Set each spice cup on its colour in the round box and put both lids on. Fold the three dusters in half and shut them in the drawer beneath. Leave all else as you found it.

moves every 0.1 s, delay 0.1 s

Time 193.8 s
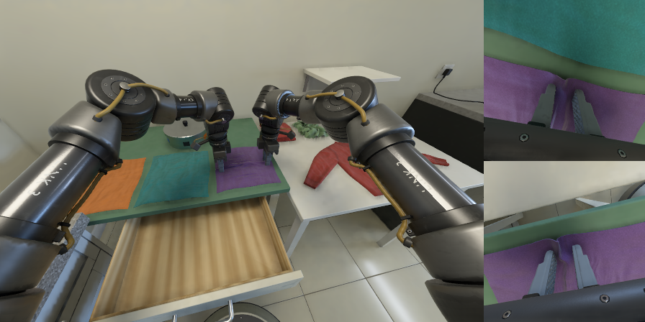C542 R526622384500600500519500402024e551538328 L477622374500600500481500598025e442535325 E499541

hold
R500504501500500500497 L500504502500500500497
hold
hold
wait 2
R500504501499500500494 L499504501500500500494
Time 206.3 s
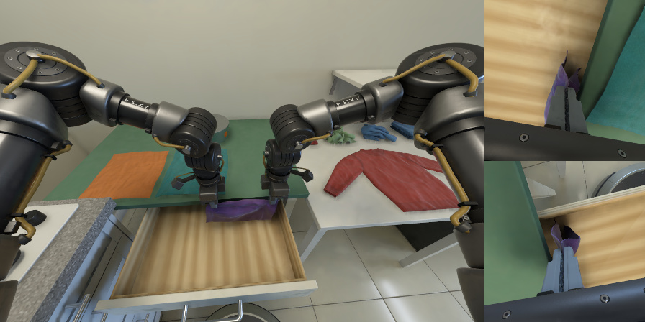C542 R525622331500600500507500400002e579525323 L475622328500600500493500600002e421524321 E499541

hold
hold
hold
hold
hold
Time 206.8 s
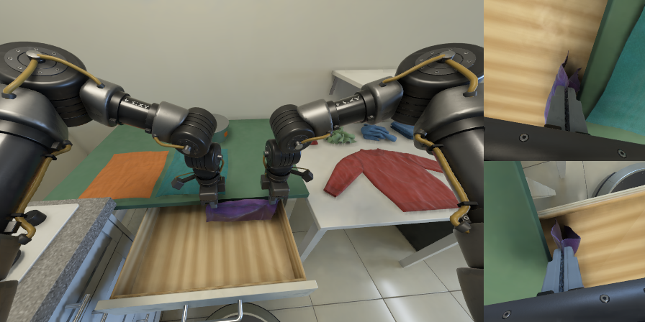C542 R525622331500600500507500400002e579525323 L475622328500600500493500600002e421524321 E499541

hold
hold
R500501498 L500501498
R500502496 L500503496
R500504494 L500504494
R501506492 L501505492
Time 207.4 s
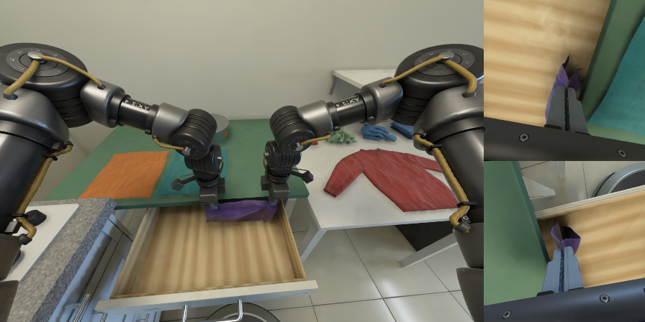C542 R525622330500600500507500400002e579525323 L475622327500600500494500600002e421525321 E499541

R501507490 L501507490
R501507489 L501508488
R501508488 L501508488
R501508488 L501508488
R501508488 L501508488
